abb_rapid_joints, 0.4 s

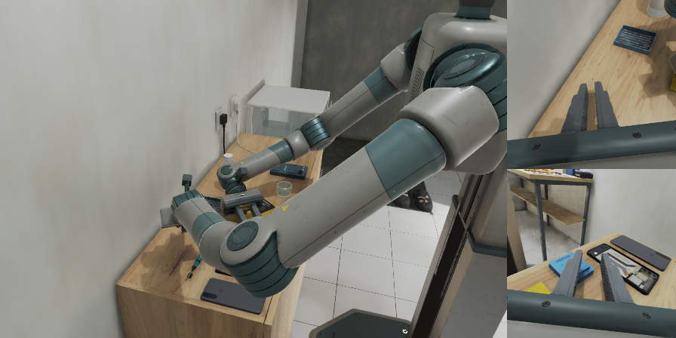R joints 39 14 -61 56 -64 88 -108, 457 48 48, -62 74 -28, 77 64 0, 32. L joints 51 32 -79 82 -112 30 -13, 701 55 52, 39 -61 -69, -84 -54 0, 13. Torso joints 791. Base. Camera 283 878 726, 21 -86 -47, -97 -25 3
T_ROB_R: MoveAbsJ [38.9,13.6,-60.7,55.9,-64.4,88.0,-108.2], vmax, fine, tool0;
T_ROB_R: g_MoveTo 32.3;
T_ROB_L: MoveAbsJ [51.2,32.3,-78.8,82.0,-111.6,29.8,-13.1], vmax, fine, tool0;
T_ROB_L: g_MoveTo 13.0;
Set_torso [791.2];
Set_base [0.0,0.0,0.0];

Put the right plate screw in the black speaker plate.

T_ROB_R: MoveAbsJ [38.9,13.6,-60.7,55.7,-64.4,88.1,-108.3], vmax, fine, tool0;
T_ROB_L: MoveAbsJ [51.4,28.8,-79.0,77.8,-111.1,29.3,-14.3], vmax, fine, tool0;
Set_base [-0.1,0.0,0.0];
